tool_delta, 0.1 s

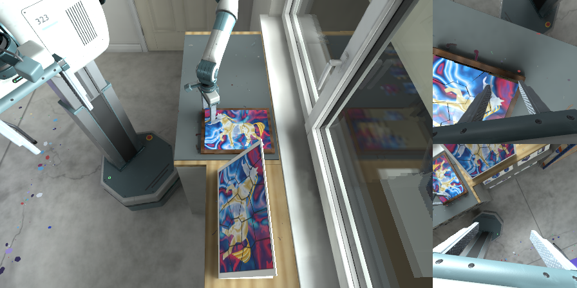R -335 443 301, 0 100 0, -58 0 -81, 128. L -36 950 719, 0 100 0, -46 0 89, 68. Base. Camera 1004, 0 87 50, 100 0 0

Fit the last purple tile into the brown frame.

R500500500 L498500502500500500490 B500500500
